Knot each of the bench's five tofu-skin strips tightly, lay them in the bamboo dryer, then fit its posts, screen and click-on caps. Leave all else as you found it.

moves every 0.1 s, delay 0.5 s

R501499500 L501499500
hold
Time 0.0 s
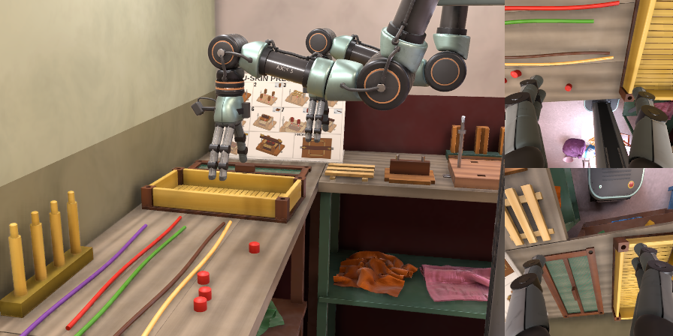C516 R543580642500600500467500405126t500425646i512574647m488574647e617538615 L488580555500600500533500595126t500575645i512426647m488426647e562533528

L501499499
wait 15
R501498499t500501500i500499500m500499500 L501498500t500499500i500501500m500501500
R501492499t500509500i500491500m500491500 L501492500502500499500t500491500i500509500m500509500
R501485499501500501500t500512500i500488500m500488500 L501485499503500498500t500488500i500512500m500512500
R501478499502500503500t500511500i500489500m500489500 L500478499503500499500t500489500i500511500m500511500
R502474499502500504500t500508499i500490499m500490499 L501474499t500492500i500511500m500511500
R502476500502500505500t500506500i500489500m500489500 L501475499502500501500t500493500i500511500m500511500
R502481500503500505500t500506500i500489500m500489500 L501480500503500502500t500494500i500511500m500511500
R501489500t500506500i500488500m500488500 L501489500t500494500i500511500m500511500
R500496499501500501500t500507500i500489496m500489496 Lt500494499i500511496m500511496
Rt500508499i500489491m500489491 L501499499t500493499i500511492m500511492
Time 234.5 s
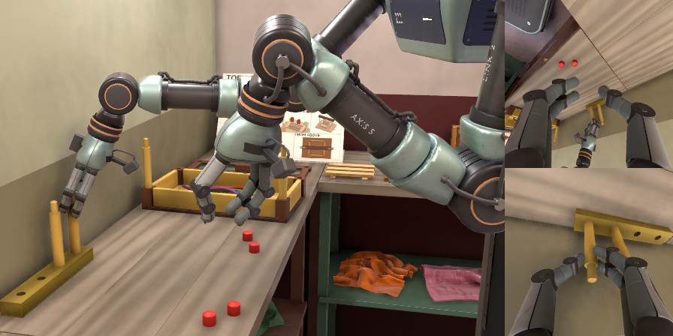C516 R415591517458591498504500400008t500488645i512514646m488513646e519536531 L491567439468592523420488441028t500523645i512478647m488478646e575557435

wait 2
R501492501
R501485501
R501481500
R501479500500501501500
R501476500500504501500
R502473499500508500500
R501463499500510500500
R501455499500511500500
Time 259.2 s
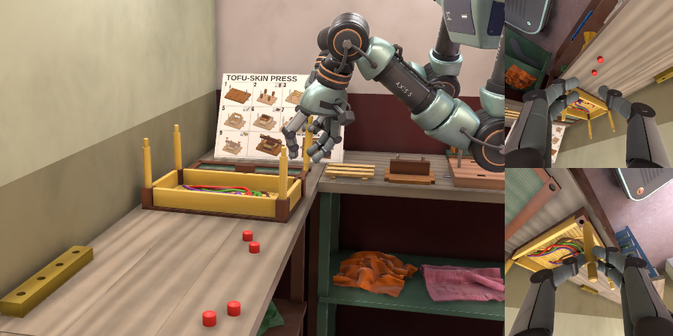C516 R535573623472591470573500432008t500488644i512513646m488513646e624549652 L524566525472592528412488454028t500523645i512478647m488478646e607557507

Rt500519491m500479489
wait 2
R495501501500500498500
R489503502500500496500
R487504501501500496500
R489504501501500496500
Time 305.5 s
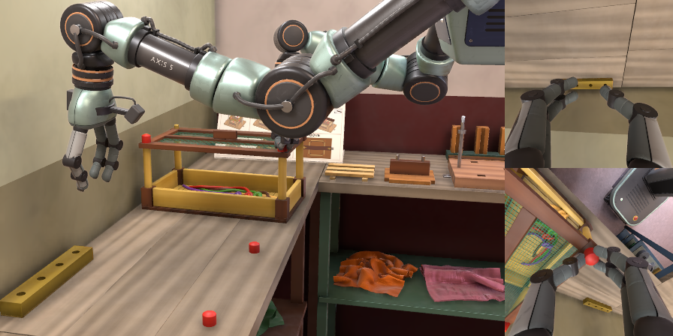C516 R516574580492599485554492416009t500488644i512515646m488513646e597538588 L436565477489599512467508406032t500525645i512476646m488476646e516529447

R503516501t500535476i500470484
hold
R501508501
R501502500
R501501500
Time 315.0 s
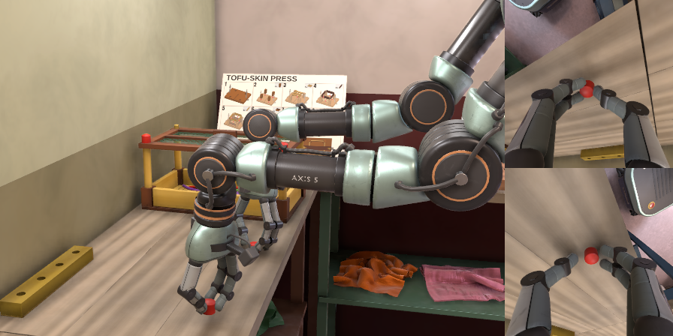C516 R500616534492598483574494433031t500476645i512524647m488524646e583546532 L483611460491598516432505427009t500513644i512488646m488486646e566548431

Rt500506500i500495500m500495500
Ri500495500
Rt500505500i500494500m500495500 Lt500476488i500523489
Rt500501500i500494500m500499500
Rt500515493i500489495m500489496
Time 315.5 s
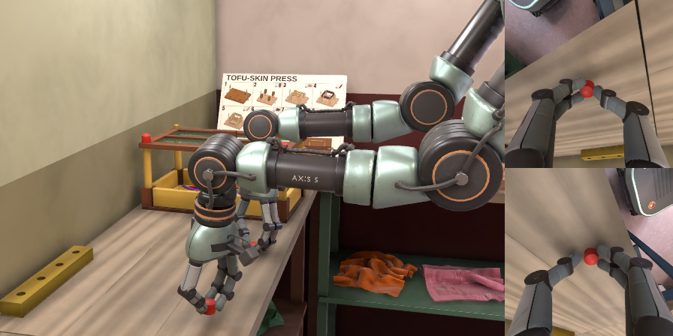C516 R500616534492598483574495433023t500479646i512519647m488519646e583546532 L483611460491598516432505427009t500513644i512488646m488486646e566548431

Rt500529483i500479489m500478490
Rt500532480i500476487m500476488
Rt500527485i500480490m500479490
Rm500478490
Rt500527485i500479489m500477489
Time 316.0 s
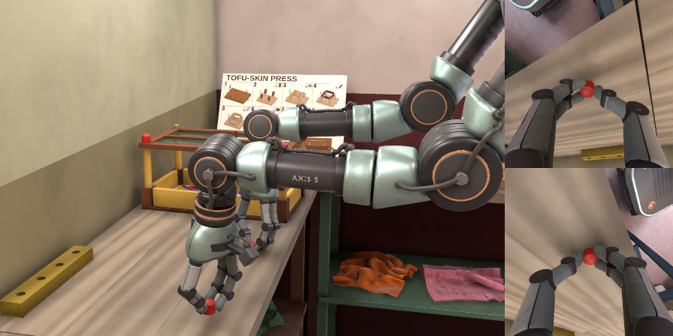C516 R500616534492598483574495433014t500484646i512514648m488516647e583546532 L483611460491598516432505427009t500514644i512488646m488486646e566548431

Ri500478489
Rt500528484m500476488
R501497500t500529484i500477489m500475488
R501489500t500529483i500477488m500475487
R501480500t500530483i500476488m500474487
R501475500500502500500t500530482i500475487
R501470500500503500500t500531481m500473486
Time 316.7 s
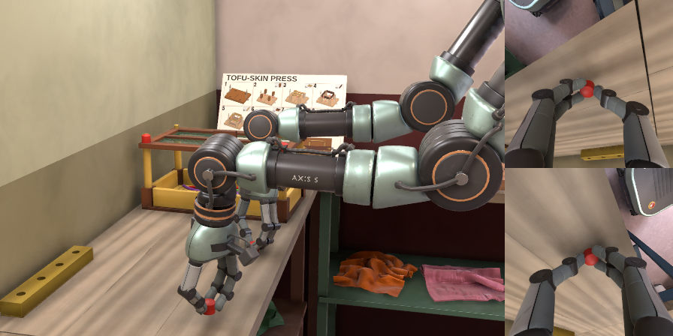C516 R500616534492598483574495433009t500487644i512512646m488514646e583546532 L483611460491598516432505427009t500514644i512488646m488486646e566548431

R501461499500503499500
R500452499500503499500t500532480i500474486m500472485
R500447499500503500500t500534478i500472485m500470484
R501446500500503502500t500535477i500471484m500469483
R502444501500503504500
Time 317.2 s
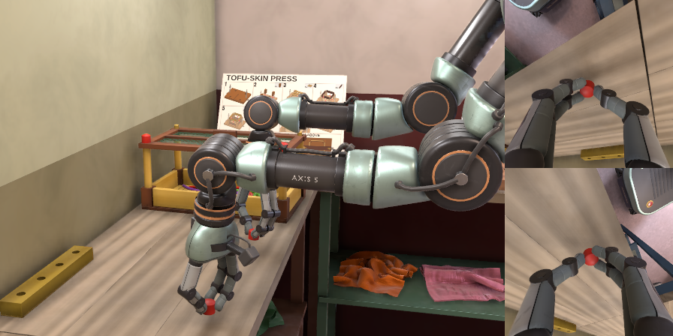C516 R500608534492598484573495432009t500487644i512512646m488514646e584546532 L483611460491598516432505427009t500514644i512488646m488486646e566548431

R504446504500502506500
R508456517499502509500
R513467533498503510500
R517483545497503506500
R519493551497503501500
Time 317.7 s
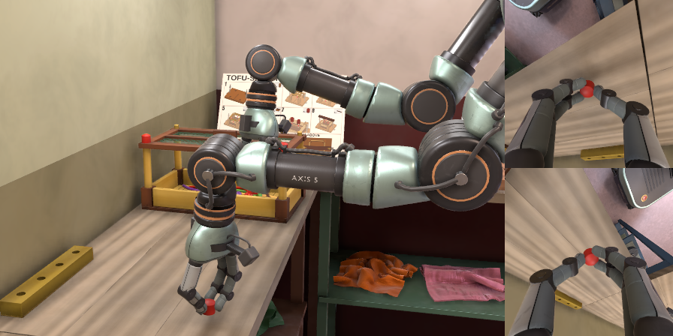C516 R500582534489598484569496428009t500487644i512512646m488514646e582545530 L483611460491598516432505427009t500514644i512488646m488486646e566548431

R519499553498503497500
R518500552499503495500
R517499550500503495500
R518498549500503494500
R518498550501503494500
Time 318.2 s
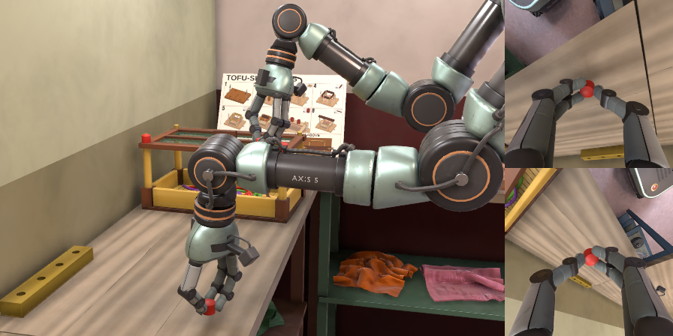C516 R505564549476595482566503425009t500487644i512512646m488514646e586547542 L483611460491598516432505427009t500514644i512488646m488486646e566548431

R518499552502503493500
R518500551502503494500
R519499550501503495500
R519498551501503497500
R519498550501503498500
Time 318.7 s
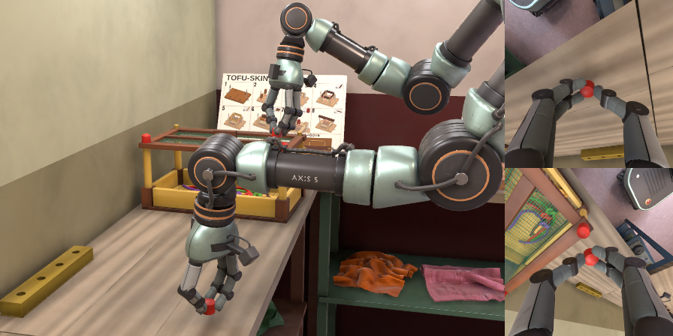C516 R514564577484597482561495421009t500487644i512512646m488514646e594541570 L483611460491598516432505427009t500514644i512488646m488486646e566548431

R518499548501503499500
R517499544
R513499535
R509498522
R505498511
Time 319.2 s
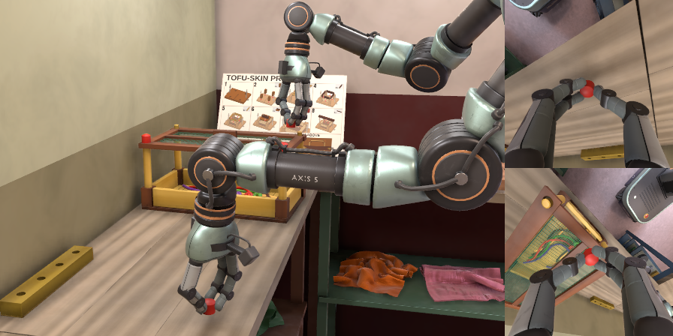C516 R523564605492599485556492418009t500487644i512512646m488514646e599531586 L483611460491598516432505427009t500514644i512488646m488486646e566548431

Rt500534478m500468482
R501499498
hold
hold
hold
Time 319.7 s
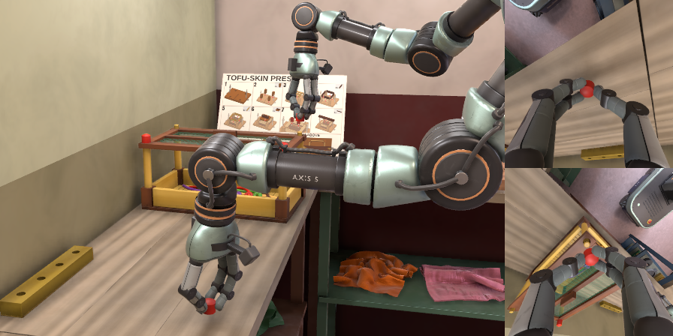C516 R529564624492599485554492417009t500487644i512512646m488514646e602523594 L483611460491598516432505427009t500514644i512488646m488486646e566548431

hold
hold
R501498497
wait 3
R500505498
R500512497
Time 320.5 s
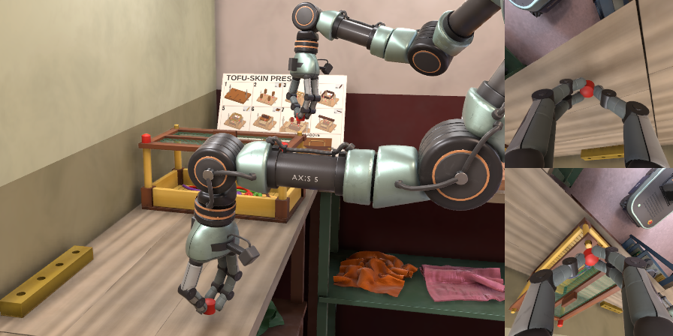C516 R529565624492599486554492416009t500487644i512512646m488514646e603523595 L483611460491598515432505427009t500514644i512488646m488486646e566548431

R500515497
R500513499
R501511499 Li500523488m500521491
R501509499500501500500
R501509498
